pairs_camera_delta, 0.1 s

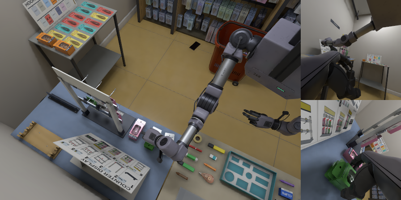R 11 226 1040, 15 21 97, -89 -40 23, 65, tips 15 6 125, 24 87 126, 5 87 125, -11 40 66, -27 38 60. L 608 74 1118, -52 -40 75, 82 0 57, 63, tips 15 -8 124, 24 -86 126, 5 -86 125, -11 -40 66, -27 -38 59. Base. Camera 1072, -1 -48 -88

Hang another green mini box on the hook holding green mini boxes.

R: position x=+0 y=+0 z=+0 rotation rx=-0.1 ry=-0.1 rz=+0.0 grip=-1 thumb thumb_x=+0 thumb_y=+0 thumb_z=+0 index index_x=+0 index_y=+0 index_z=+0 middle middle_x=+0 middle_y=-2 middle_z=+0 ring ring_x=+0 ring_y=+0 ring_z=+0 little little_x=+0 little_y=+0 little_z=+0 | L: position x=+0 y=+0 z=+0 grip=-1 thumb thumb_x=+0 thumb_y=+0 thumb_z=+0 index index_x=+0 index_y=+0 index_z=+0 middle middle_x=+0 middle_y=-1 middle_z=+0 ring ring_x=+0 ring_y=+0 ring_z=+0 little little_x=+0 little_y=+0 little_z=+0 | base forward=+0 left=+0 turn_left=+0.0
